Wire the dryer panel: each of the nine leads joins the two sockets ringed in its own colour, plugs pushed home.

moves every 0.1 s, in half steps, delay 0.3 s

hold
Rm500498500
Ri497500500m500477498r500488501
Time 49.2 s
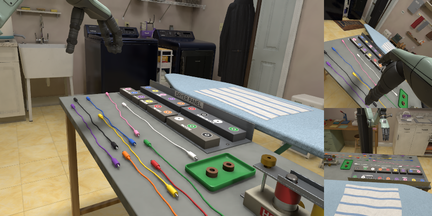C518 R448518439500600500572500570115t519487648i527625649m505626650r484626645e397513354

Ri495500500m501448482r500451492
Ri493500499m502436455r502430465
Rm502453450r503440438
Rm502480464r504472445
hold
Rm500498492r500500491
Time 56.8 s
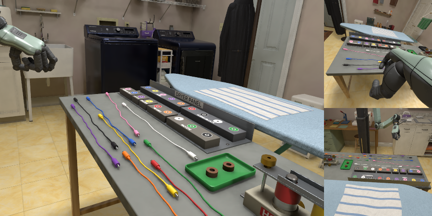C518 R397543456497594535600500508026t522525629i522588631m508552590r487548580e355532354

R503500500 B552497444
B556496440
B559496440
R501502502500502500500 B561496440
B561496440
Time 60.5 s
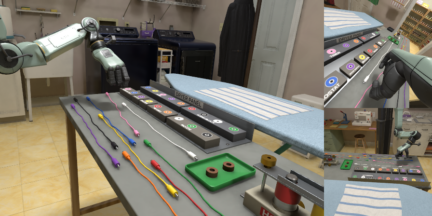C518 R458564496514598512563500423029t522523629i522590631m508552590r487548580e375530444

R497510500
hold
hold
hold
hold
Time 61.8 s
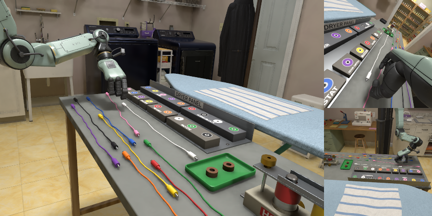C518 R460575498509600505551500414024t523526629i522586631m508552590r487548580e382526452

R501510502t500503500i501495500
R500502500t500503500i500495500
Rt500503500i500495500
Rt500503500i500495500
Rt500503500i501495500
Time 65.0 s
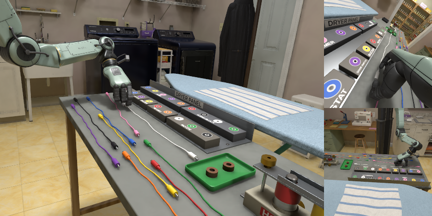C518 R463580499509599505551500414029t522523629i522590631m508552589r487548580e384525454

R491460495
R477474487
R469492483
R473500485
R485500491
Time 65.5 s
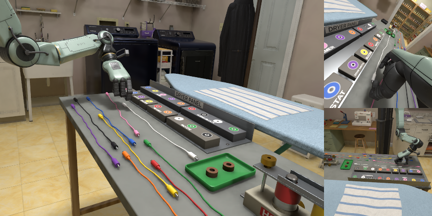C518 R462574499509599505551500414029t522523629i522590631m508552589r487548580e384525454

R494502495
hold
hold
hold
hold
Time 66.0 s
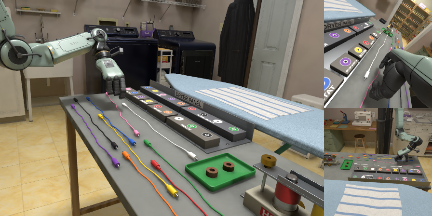C518 R457573496509599505551500414029t522523629i522590631m508552589r487548580e380528450

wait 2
R509506505502498499500t500501500i500498500
R519516511t500504500i500495500
R527528515500496500500
R528536516500494500500t500505500i501495500
R519532511i501495500
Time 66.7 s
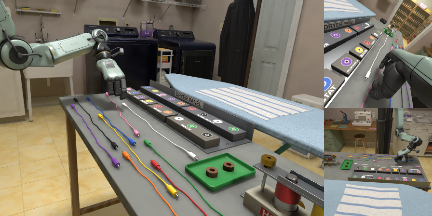C518 R458574497509599506552500415028t522524629i522589631m508552589r487548580e380527450

R508520504t500503500i501495500
R503510500t500502500i500495500
Rt500502500i500495500
Rt500503500i500495500
Rt500503500i501495500
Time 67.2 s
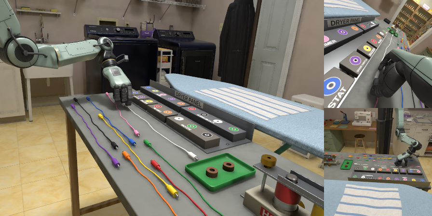C518 R463581499509599506554500416018t522530629i523581631m508552589r487548580e383526453

Rt500504500i501495500
Rt500504500i501495500
Rt500504500i500495500
Rt500501499i500498499r500500499
Rt500504497i500496497m500500497r500500497
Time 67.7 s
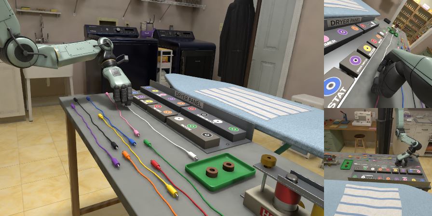C518 R464581499509599506554500416010t522534629i524574631m508552589r487548580e383526453

Rt500506496i501494496m500500496r500500496
R497500500
R495492496m500500496r500500496
R487484493m500500496
R468482482t500504498m500500496r500500497
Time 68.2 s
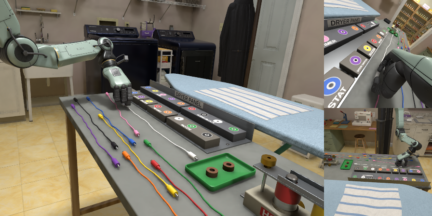C518 R463581499509599506554500416009t522535629i524574631m508552586r487548577e383526453

R451486470m500500496r500501497
R442498464
R446508466m500500496r500501497
R462516477500500500500
R481518489m500501497r500501497
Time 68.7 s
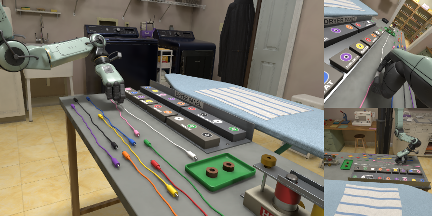C518 R455578494509599506554500416009t522535629i524574631m508552580r487549572e378528448

R495512496
hold
R500500500m500501500r499502499
hold
Ri501494498r500501500
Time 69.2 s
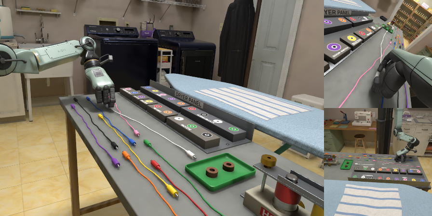C518 R448581490509599506554500416010t522535629i524574631m508553576r487550568e372531440

Rt500501499i500498499r501499500
Rt500499500i500501500m500499500
Rr500499500
Rt500498500i500501500
Rt500497500i499505500m500499504r500498504
Rt500494500i499508499m500499508r500499506
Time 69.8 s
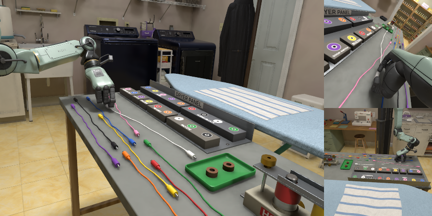C518 R448581490509599506554500416010t522535629i524575631m508554576r487551567e372531441

Rt500492500i499510500m500498509r500500508
Rt500493500i499508500m500500508r500499507
Rt500497500m500501506r500499506
hold
hold
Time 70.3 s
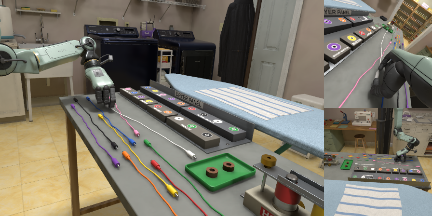C518 R448581490509599506554500416020t522528629i523583630m508552583r487550573e372531441

Rr500500501
hold
R500496500
R500488500504498502500
R500480500508494504500
R502472496513484507500
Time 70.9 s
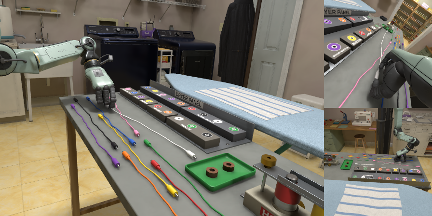C518 R448581490509599506554500416026t522525629i522587631m508553589r487549580e372531441

R504470492520470510500
R506478488522452508500
R509490485521438504500
R512498486520436500500
R511502489517438499500
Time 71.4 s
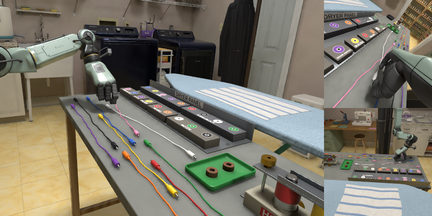C518 R448575490502598517564512424026t522525629i522587631m508553589r487549580e369532436

R510504490514440499500
R509506488512442496500
R510504490514444495500
R510504490514446492500
R510504490513448490500
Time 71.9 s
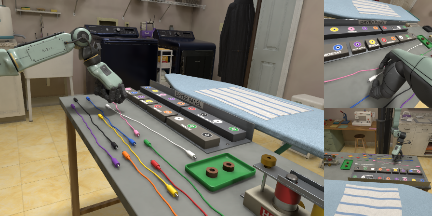C518 R450574487485594530594523476026t522525629i522587631m508553589r487549580e360533424

R508506491514450489500
R508504491516450488500
R507502492515458486500
R505502494513468485500
R502502496511480489500
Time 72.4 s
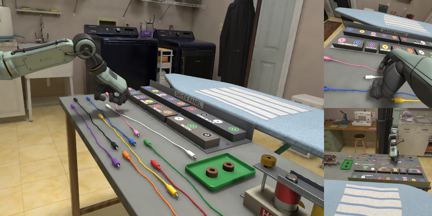C518 R452575485476592531595515528026t522525629i522587631m508553589r487549580e359533424

R500502497508488494500
R499502498505494496500
R500500500
hold
hold
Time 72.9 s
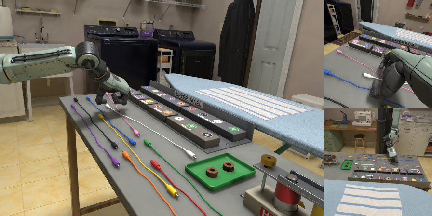C518 R454576483477591535584500554026t522525629i522587631m508553589r487549580e360533424

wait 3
R495508509500498500500t500503500i500497500
R489518519500494500500t500505500i501495500
R484528525498492501500t500505500i501495500
R484534528498492501500i501495500
R488530520t500502500i500495500
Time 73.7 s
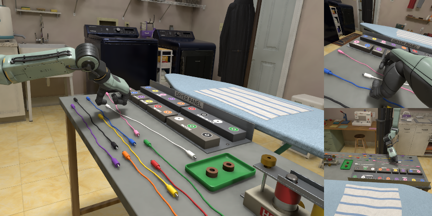C518 R453576484477591536584499555025t522526629i522587631m508553589r487549580e360533424

R492522509500498500500t500502500
R497510502t500502500
R498506501t500503500i500499500
Rt500500499i501498499
Rt500502499i501495499m500500498r500500498
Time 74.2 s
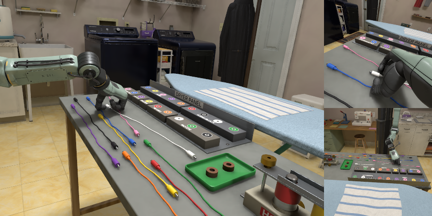C518 R450584489475591534580500559016t523531629i523579631m508553589r487549580e360533424

Rt500505498i501492497m500500496r500500496
Rt500510497i501490496
R497502500t500511497i501490496m500500496r500500496
R500500500i501493498m500500496r500500497
Rt500506499i501495499m500500496r500500497
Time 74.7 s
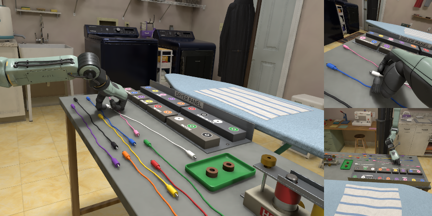C518 R450584490475591534580500559011t523534627i524574629m508553587r487549578e360533424

Rt500506498i501494498m500500496r500501497
Rt500507498i501492498m500500496r500501497
Rt500508497i501491497m500500496r500501497
Rt500507498i501492498m500500497r500501497
Rt501509497i502491496m500501498
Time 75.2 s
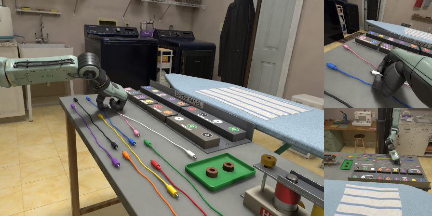C518 R450584490475591534580500559000t523542626i525568628m508553581r487549572e360533424

Rt501510497i502490496r500501498
Rm500501499r500501499
Rt501511496i502489495
hold
hold
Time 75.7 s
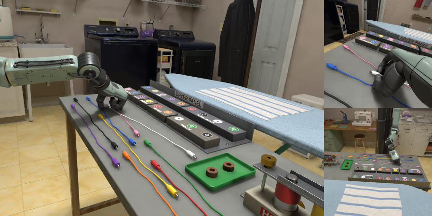C518 R450584489475591534580500559000t523542627i525567630m508554576r487551568e360533424

hold
hold
R498494501t501516492i501485491
R498486501t501517492i501484491
R501476502t501516492i501485491
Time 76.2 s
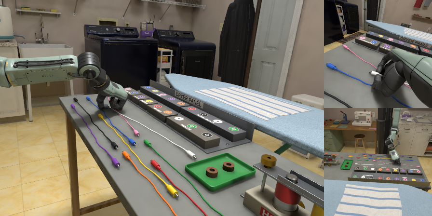C518 R450584489475591534580500559000t523542628i526567630m508554576r487551568e360533424

R500470500t501511495i500488494m500500499r500501499
R500472500t501508496i500492495
R500482500i501491495
Rt501511495i501489494
Rt501512494i501488493m500500501
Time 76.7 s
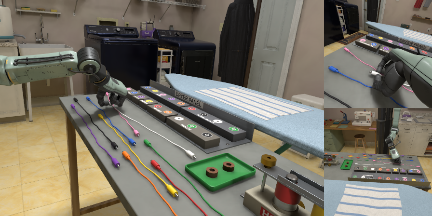C518 R450579490475591534580500559000t522543629i526567631m508554576r487552567e360533424

Rt502514493i503486492
Rt502516491i503485490
Rt502517490i504483489
hold
hold
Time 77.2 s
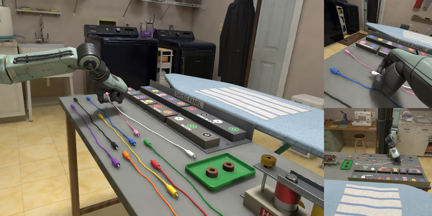C518 R450577490475591534580500559000t522542629i524567631m508554576r487552567e360533424

hold
hold
hold
R502490499
R506478498498496497500
R520464490491492492500
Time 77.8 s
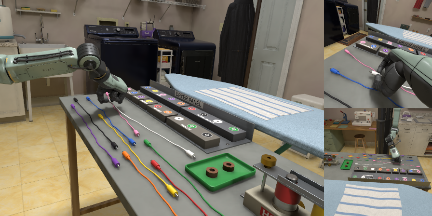C518 R450577490475591534580500559000t522542629i525567631m508554576r487552567e360533424

R538458481481486485500
R565464467472480474500
R587472455465476464500
R596478448460474458500
R600480446462472454500
